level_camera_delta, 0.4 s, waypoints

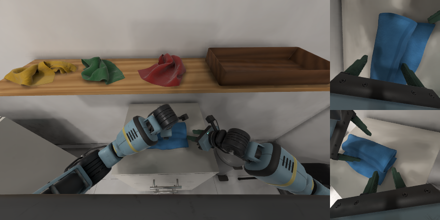R 137 502 273, -50 70 51, 72 1 69, 37. L 3 506 315, 0 93 36, 3 36 -93, 94. Base. Head 0 49. Camera 1323, 0 75 66, 100 0 0

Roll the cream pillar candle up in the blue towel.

R499501500500499501500 L500517506483500499500 B500500500 E500499
